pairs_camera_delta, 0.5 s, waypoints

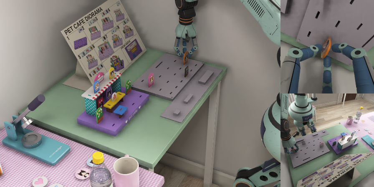R 202 -182 1885, 4 82 57, -86 -26 43, 24, tips 0 -20 147, 17 10 146, -17 10 146. Base. Camera 981, -4 -82 -57

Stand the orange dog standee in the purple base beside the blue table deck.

position x=+1 y=+2 z=-1 grip=-17 thumb thumb_x=+0 thumb_y=+10 thumb_z=-1 index index_x=-7 index_y=-3 index_z=+0 middle middle_x=+8 middle_y=-4 middle_z=+0
